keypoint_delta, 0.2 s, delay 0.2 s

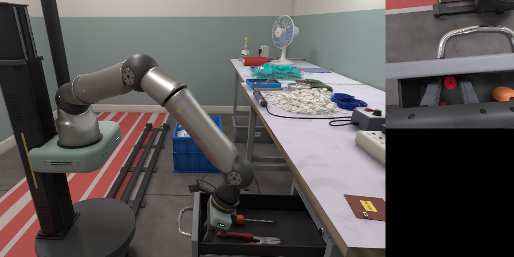R 32 545 544, -35 94 1, 5 0 100, 30. Base. Camera 561, 0 38 93, 100 0 0

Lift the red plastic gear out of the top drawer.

R500500500501500510500500490
